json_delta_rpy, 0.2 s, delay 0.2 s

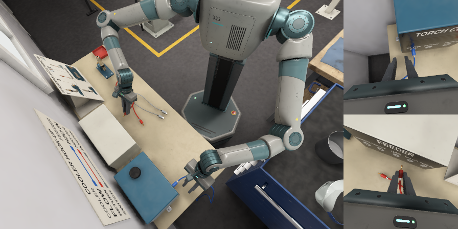R 539 -412 905, 36 -7 -93, -15 -99 2, 15. L 762 102 918, 44 -17 -88, -36 -93 0, 29. Base. Camera 819 123 1862, -35 -26 -90, -45 89 -7

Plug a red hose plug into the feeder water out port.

{"right": {"position": {"x": 6.8, "y": -5.4, "z": -8.2}, "rotation": {"roll": 0.1, "pitch": 0.0, "yaw": -2.6}, "grip": 0.00}}
